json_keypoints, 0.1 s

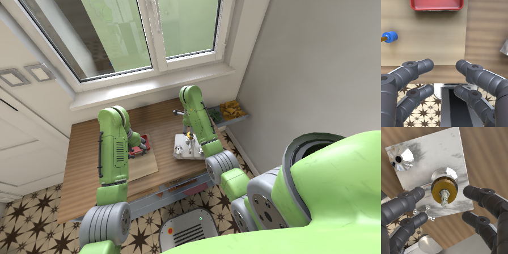R 529 -170 165, 0 0 -100, 84 -55 0, 46, tips 18 -31 147, 18 31 147, -18 31 147, -18 -31 147. L 475 124 191, 0 0 -100, 0 -100 0, 26, tips 18 21 147, 18 -21 147, -18 -21 147, -18 21 147. Base. Camera 103 -24 807, 56 -19 -81, -32 -95 0
{"right": {"points": [529.3, -170.1, 285.4, 501.7, -151.6, 165.5, 557.1, -187.8, 165.4], "thumb": [18.4, -31.2, 146.9], "index": [18.4, 30.9, 147.2], "middle": [-18.4, 30.6, 146.9], "ring": [-18.4, -30.7, 146.9]}, "left": {"points": [474.4, 124.4, 310.8, 474.6, 101.4, 190.8, 474.6, 147.2, 190.7], "thumb": [18.4, 20.8, 146.6], "index": [18.4, -21.0, 146.5], "middle": [-18.4, -21.0, 146.5], "ring": [-18.4, 21.0, 146.5]}, "base": [0.0, 0.0, 0.000]}

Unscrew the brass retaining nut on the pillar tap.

{"right": {"points": [529.3, -169.8, 261.7, 504.5, -153.1, 141.7, 554.5, -185.7, 141.7], "thumb": [18.4, -25.2, 146.9], "index": [18.4, 24.9, 147.1], "middle": [-18.4, 24.6, 146.9], "ring": [-18.4, -24.7, 146.9]}, "left": {"points": [474.2, 124.5, 310.8, 474.4, 101.6, 190.9, 474.4, 147.2, 190.8], "thumb": [18.4, 21.1, 147.0], "index": [18.4, -20.6, 146.9], "middle": [-18.4, -20.6, 146.9], "ring": [-18.4, 20.6, 146.9]}, "base": [0.1, -0.1, 0.000]}
